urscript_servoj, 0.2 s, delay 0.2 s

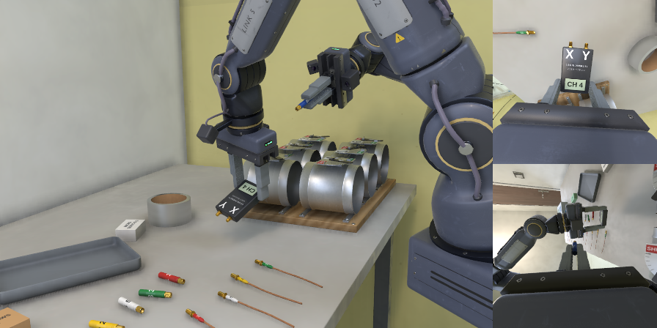R joints 8 89 91 78 -49 60 -146, 423 220 258, -36 85 -37, 26 -29 -92, 9. L joints 38 16 13 113 -10 36 -93, 411 351 106, 23 -18 -96, 93 33 16, 53. Torso joints 498. Camera -397 713 342, 90 -39 -21, -41 -91 -3
servoj([0.1339, 1.5611, 1.5884, 1.3549, -0.8478, 1.0512, -2.5543]) # right
rq_move(235) # right
servoj([0.6690, 0.2736, 0.2285, 1.9736, -0.1793, 0.6224, -1.6160]) # left
rq_move(132) # left
set_torso([0.498])

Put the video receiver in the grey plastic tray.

servoj([0.1346, 1.5658, 1.5927, 1.3555, -0.8532, 1.0529, -2.5857]) # right
rq_move(255) # right
servoj([0.6419, 0.2320, 0.1264, 1.9187, 0.0375, 0.7681, -1.0719]) # left
rq_move(155) # left
